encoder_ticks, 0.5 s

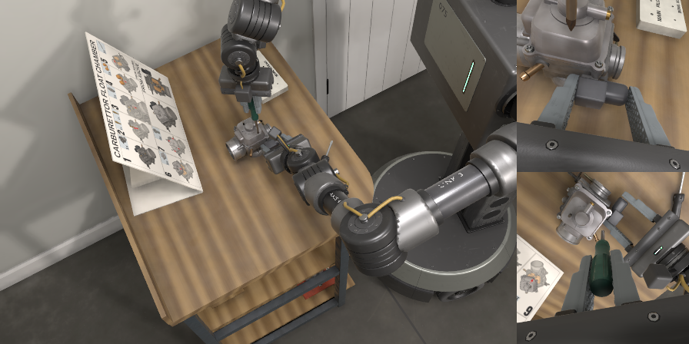R joints 120 7 -117 85 -70 31 102, 559 -90 1006, 0 0 -100, -90 43 0, 18. L joints 85 17 -118 100 -6 -10 -94, 523 -86 834, 20 -79 -58, -97 -24 0, 50. Torso joints 671. Base. Camera 623 654 1989, -3 -50 -86, -96 26 -12
3412,2128,721,3021,1253,2406,3213,18,3020,2237,700,3181,1984,1937,977,50,671,0,0,2048

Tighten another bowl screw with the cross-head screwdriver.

3385,2083,678,2899,1260,2431,3435,8,3020,2237,700,3182,1985,1935,975,41,671,0,0,2048
